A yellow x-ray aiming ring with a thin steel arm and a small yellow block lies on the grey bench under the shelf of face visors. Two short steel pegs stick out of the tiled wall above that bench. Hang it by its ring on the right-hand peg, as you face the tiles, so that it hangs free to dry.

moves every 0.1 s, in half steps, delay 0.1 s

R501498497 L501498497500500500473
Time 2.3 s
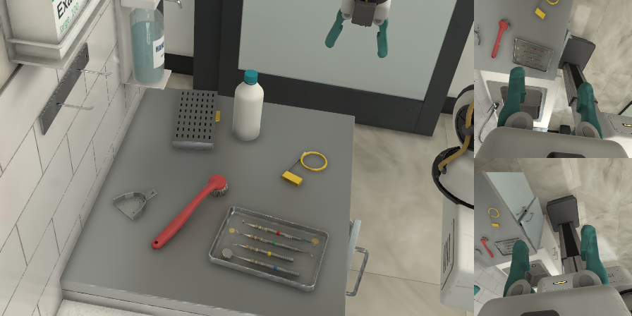C543 R649640498500600500597500477072e700590438 L555653479500600500597500476072e586562418

L498512501500494500500
L493534508500484500500
L488560517500474500500
L484578523500466500500
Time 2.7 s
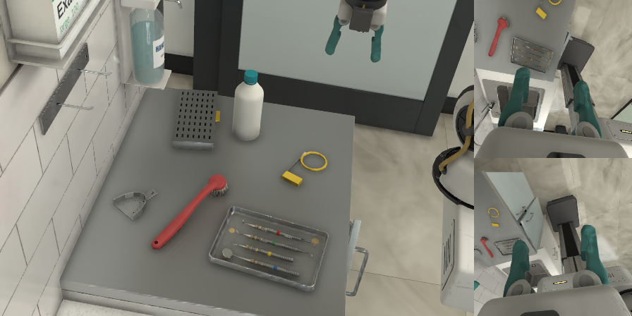C543 R649640498500600500597500477072e700590438 L553660481500600499599500486045e583563424

L480586524503462501500
L480588524503460501500
R502498495 L481588522501460502500
L483586521501462502500
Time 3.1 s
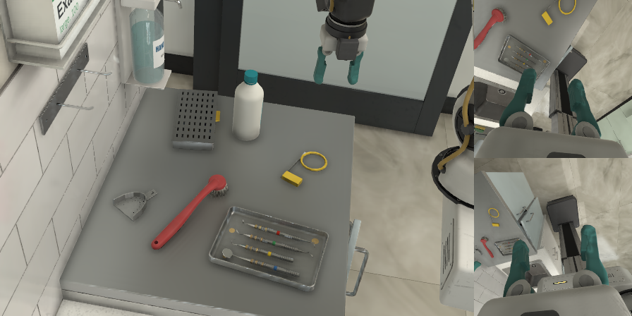C543 R648640498500600500597500477072e700590438 L549678487500600499599500514045e576570439

L483588521503462501500
L483588521503460501500
L483588521501460502500
L485590520501460502500
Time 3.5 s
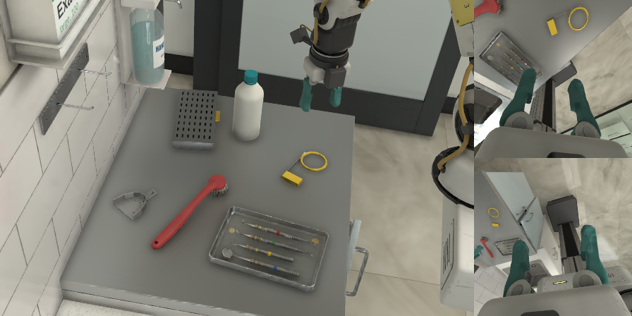C543 R649640498500600500597500477072e700589438 L546694491500600499593500537045e572578450

L487590519503460501500
L486588517503462501500
L487590515503462501500
L489592514503460501500
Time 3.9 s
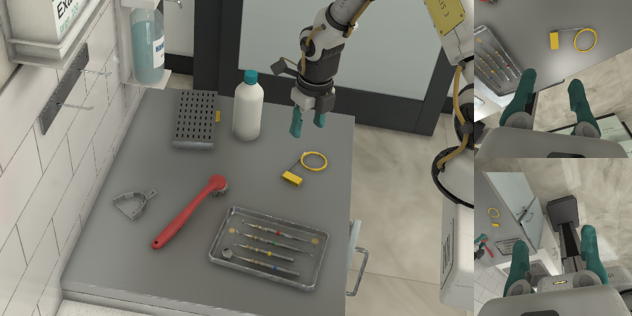C543 R649640498500600500597500477072e700589438 L543713496500600499579500561045e568592461

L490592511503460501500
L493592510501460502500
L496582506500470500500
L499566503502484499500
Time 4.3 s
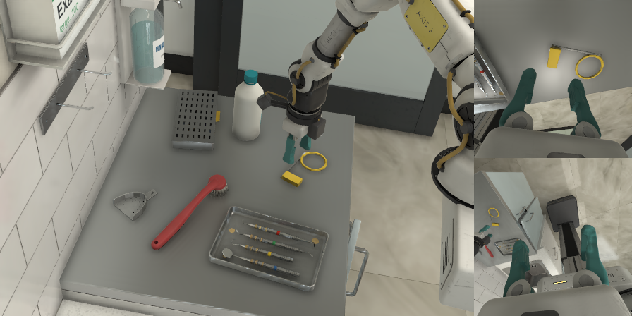C543 R649640498500600500597500477072e700589438 L541735498500600499558501581045e565614470

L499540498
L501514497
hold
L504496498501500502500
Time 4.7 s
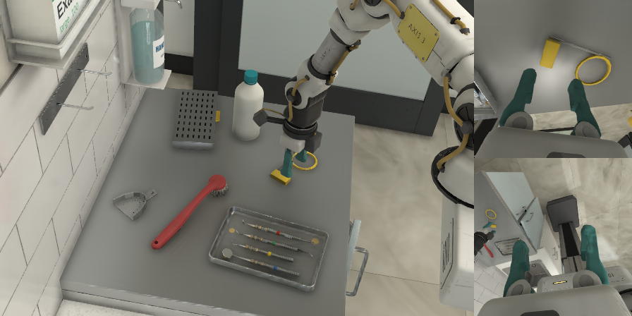C543 R648640498500600500597500477072e700589438 L540740498501600500556500583045e563619470

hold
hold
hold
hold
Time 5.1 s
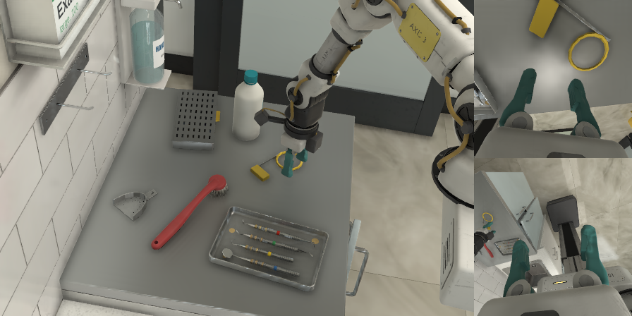C543 R649640498500600500597500477072e700589438 L541740499500600500556500583045e564619470

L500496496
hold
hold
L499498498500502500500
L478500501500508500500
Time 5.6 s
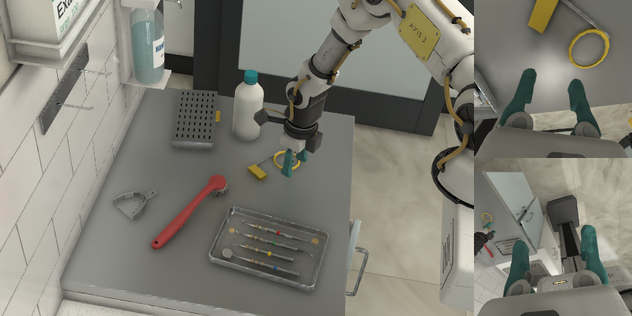C543 R649640498500600500597500477072e700589438 L541740498500600500557500583045e564618470

L456502505500516500500
L437506507500522500500
L429510508500526500500
L435522507502526499500
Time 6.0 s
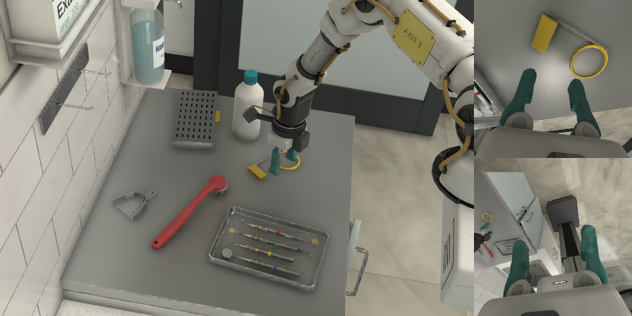C543 R649640498500600500597500477072e700589438 L531741500500600499566500575045e557624468

L450532505503524501500
L474536501501516502500
L493528499501508502467
L502516499
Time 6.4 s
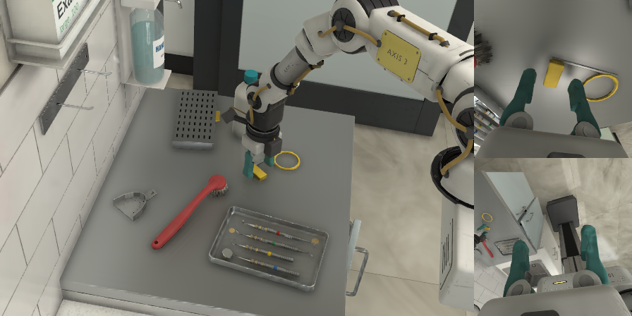C543 R648640498500600500597500477072e700589438 L522748501500600500576500565045e554634466

L502506499
hold
hold
hold
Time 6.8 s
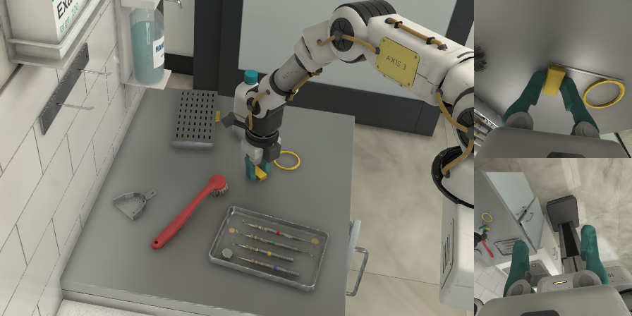C543 R649640498500600500597500477072e700589438 L522750501500600500576500565019e554635465

hold
hold
L503474497500500500490
L503450497
L501440497
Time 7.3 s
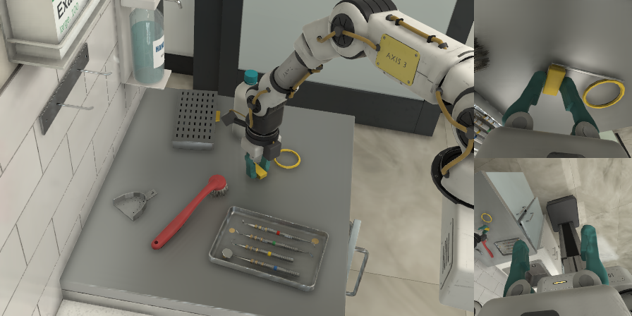C543 R648640498500600500597500477072e700589438 L522745501500600500576500565019e554630466

L501448497
L501468497
hold
L501496497
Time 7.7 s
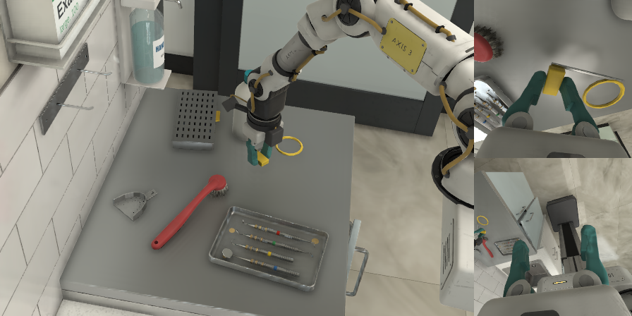C543 R649640498500600500597500477072e700589438 L522739501500600500576500565019e554624466

hold
hold
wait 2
L501470497
L501440497
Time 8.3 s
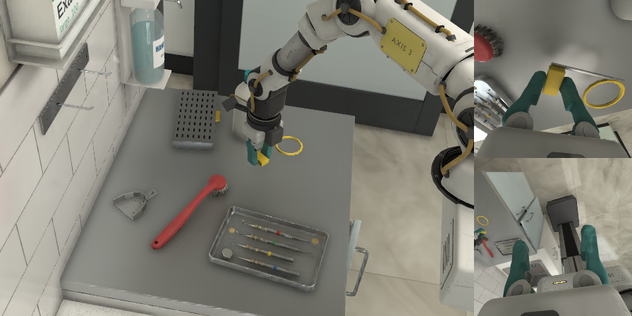C543 R649640498500600500597500477072e700589438 L522738501500600500576500565019e554624466

L501412497
L503400497502498499500
L501406497510490502500
L498424496519482502500
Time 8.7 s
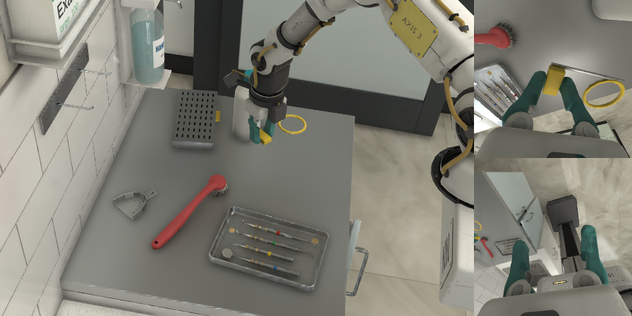C543 R649640498500600500597500477072e700589438 L522721501500600502576499565019e556610464

L498438496524476504500
L499442498527472505500
L498442496529472506500
L498442496531472506500
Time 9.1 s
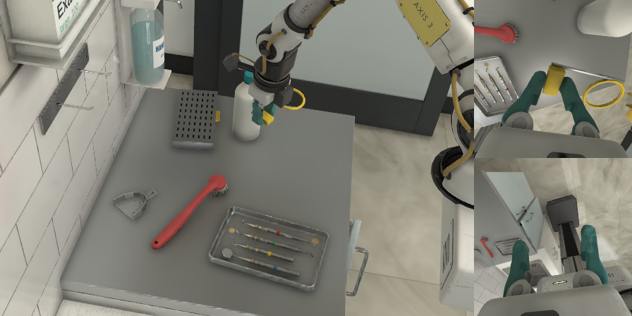C543 R648640498500600500597500477072e700589438 L521707501493598521561488578019e556593455

L498442495529472506500
L495444494529472506500
L496444491528472505500
L495444489530472504500
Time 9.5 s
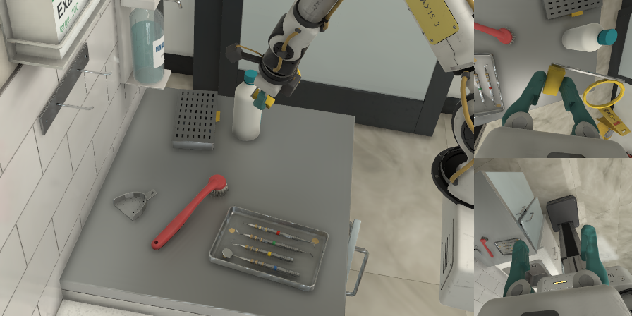C543 R649640498500600500597500477072e700589438 L520697500484592537548475584019e554585446

L494444487531472506500
L493446485529472506500
L491446480529472506500
L489450476529474506500
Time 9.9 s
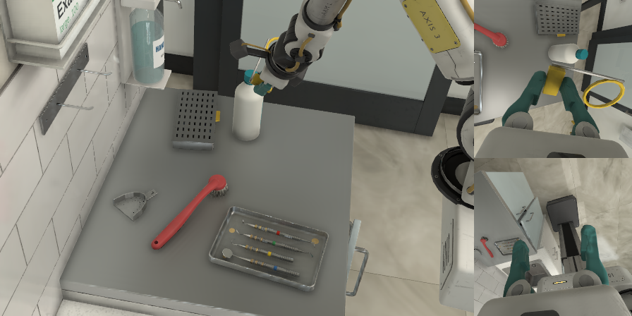C543 R648640498500600500597500477072e700590438 L519684497470580551529457585019e549579427

L486456469531474506500
L485464463531472506500
L482480455531472506500
L480494452529472506500
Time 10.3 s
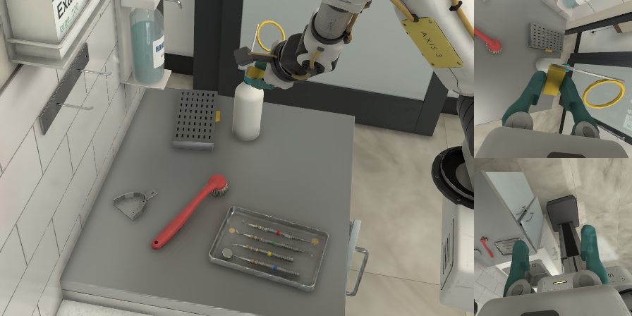C543 R649640498500600500597500477072e700590438 L515677490456567559515440579019e544579413

L480508452531472506500
L480516452531472506500
L477520455530472508500e458552475
L472518458530472508500e468542497
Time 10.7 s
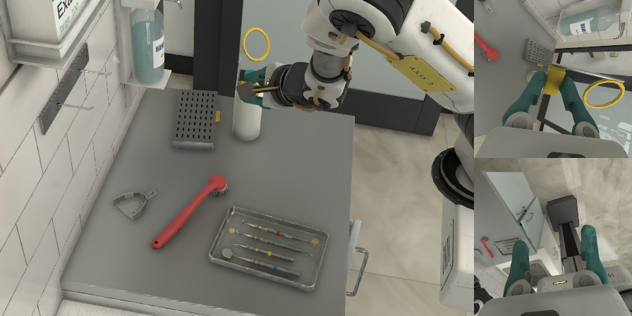C543 R648640498500600500597500477072e700590438 L510680481441552562504425566019e536588404

L467518460529472506500e471540504
L462516465529470506500e473542508
L457514469529470506500e475544512
L454510472529472506500
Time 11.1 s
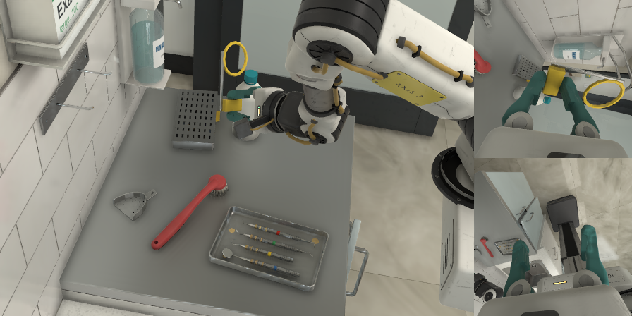C543 R649640498500600500597500477072e700590438 L502684474427536557495413549019e530597406

L452508476529472506500
L449506479529472506500
L449504484529472506500
L448502486527472507500
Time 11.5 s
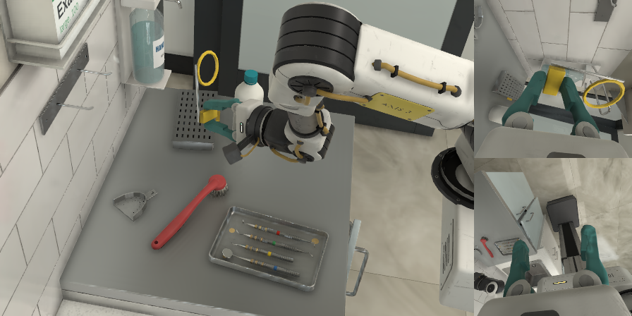C543 R648640498500600500597500477072e700590438 L492685470415522548492404528019e526608404

L448502491529470506500
L447500494529472506500
L447500495529472506500
L447498495529472506500
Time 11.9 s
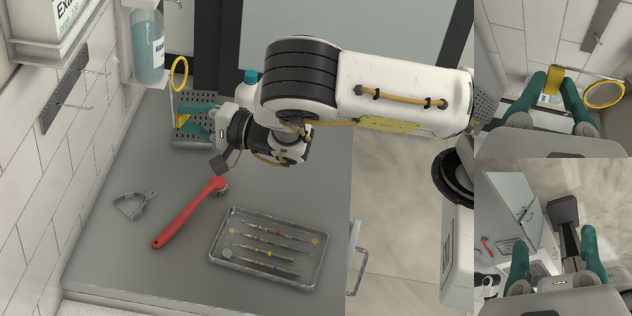C543 R649640498500600500597500477072e700590438 L480686469406509533493400506019e523618405

L448496497529472506500
L447496500527474505500e496548511
L449496503517482503500e498534510
L453496504509492500500
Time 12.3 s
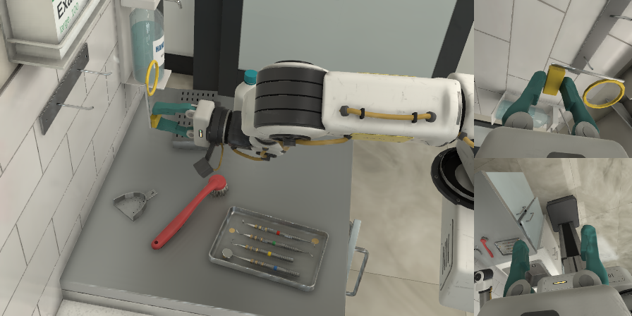C543 R649640498500600500597500477072e700590438 L469686469401501516497401488019e522628407

L472496502
L491496500
L502496499500500500500
L502496499
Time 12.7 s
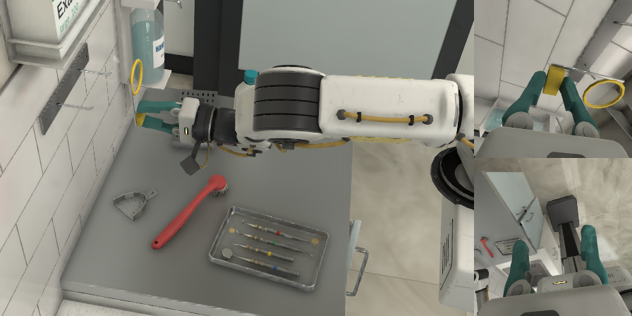C543 R649640498500600500597500477072e700590438 L465686470401501516497401486019e522628408

hold
L488498499
L470498501
L452498502
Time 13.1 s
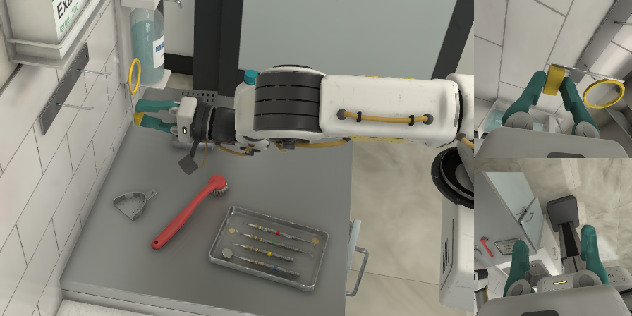C543 R649640498500600500597500477072e700590438 L462686470401501515497401486019e522628408

L443498504500502500500
L439504506
L443512506
L460520503
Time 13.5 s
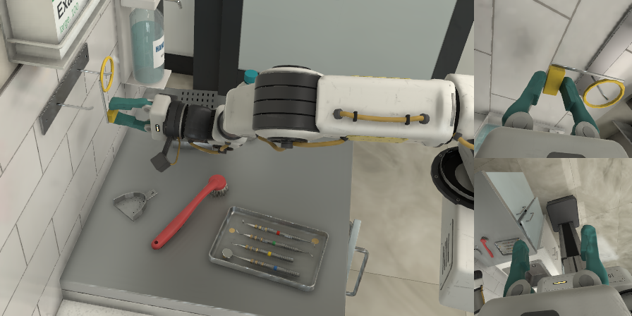C543 R649640498500600500597500477072e700590438 L451687472401500516497401486019e522630411

L480524500
L496520500
hold
L503500497
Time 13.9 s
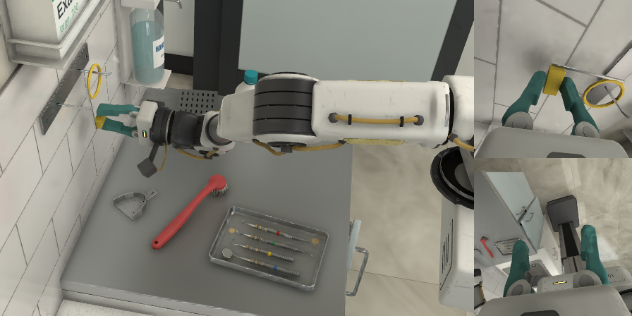C543 R649640498500600500597500477072e700590438 L446691473401501516497401486019e523635414

hold
hold
L501498497501500502521
hold
hold
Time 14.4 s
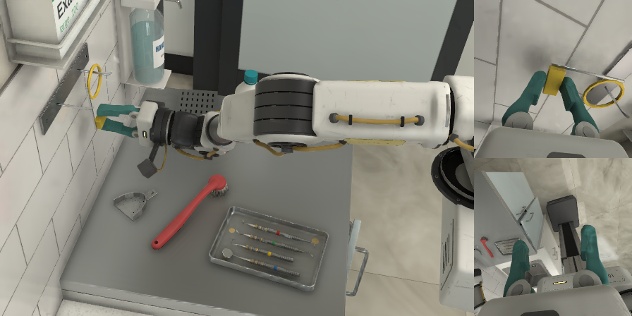C543 R649640498500600500597500477072e700590438 L446691472401500516497401486019e523635414

hold
hold
L503498497
L507498497
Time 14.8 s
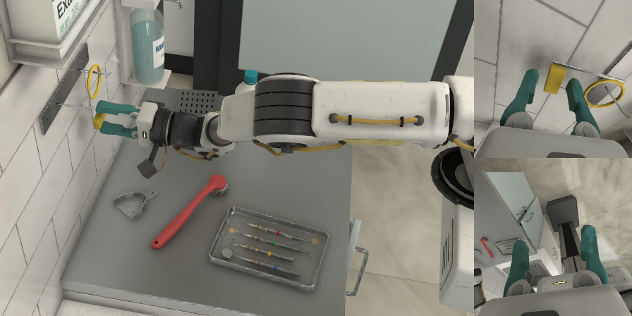C543 R649640498500600500597500477072e700590438 L446692473401500516498401486040e523636414

L530496493
L556496488500500500532e498490477
L585496483
L600496483
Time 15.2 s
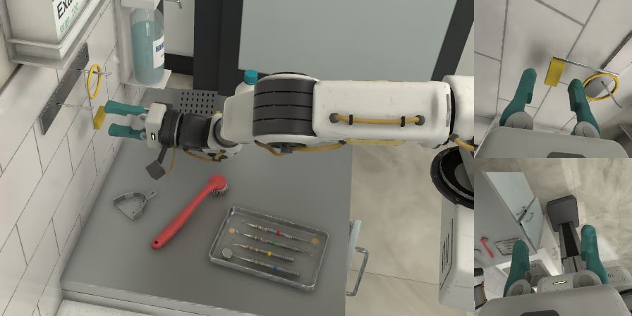C543 R648640498500600500597500477072e700589438 L454692471401501516497401487066e522633410

L591496483
L569498486
L538500492
hold
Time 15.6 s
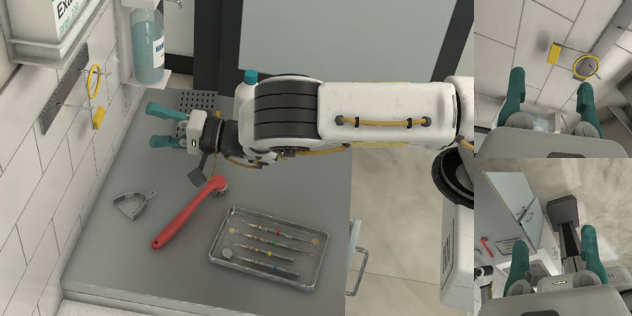C543 R649640498500600500597500477072e700590438 L471691469401501517497401486072e522632408

L503498497
hold
hold
hold
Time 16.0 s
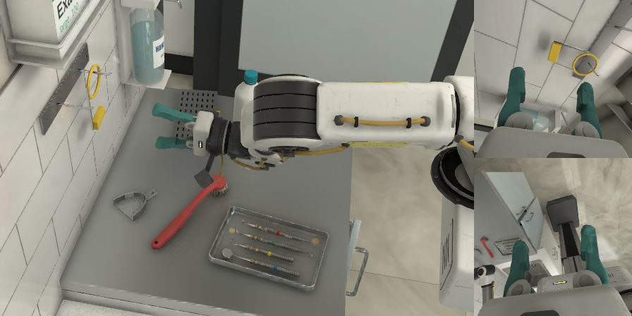C543 R648640498500600500597500477072e700590438 L471692468401500516497401486072e522632408

hold
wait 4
L504498498
hold
hold
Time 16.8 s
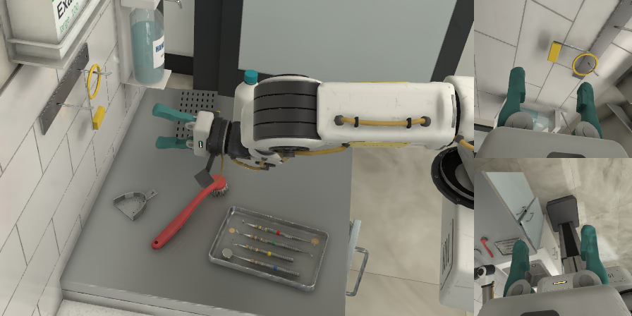C543 R649640498500600500597500477072e700590438 L472692469401500516498401486072e522632408

hold
hold
hold
hold
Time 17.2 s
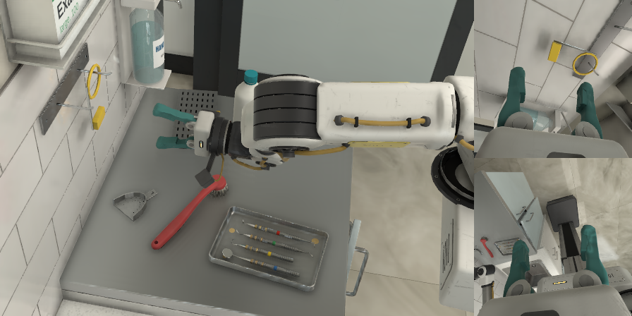C543 R649640498500600500597500477072e700590438 L472692469401500516498401486072e522632408

hold
hold
hold
hold
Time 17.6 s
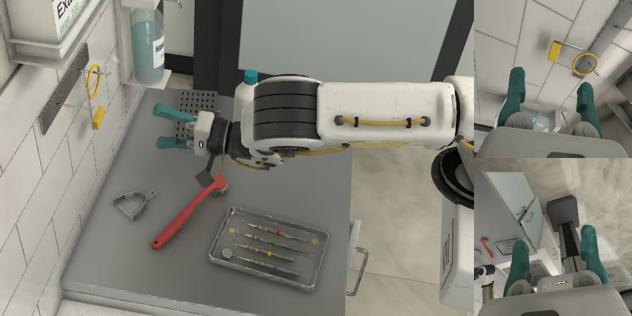C543 R649640498500600500597500477072e700590438 L472692469401500516498401486072e522632408

done
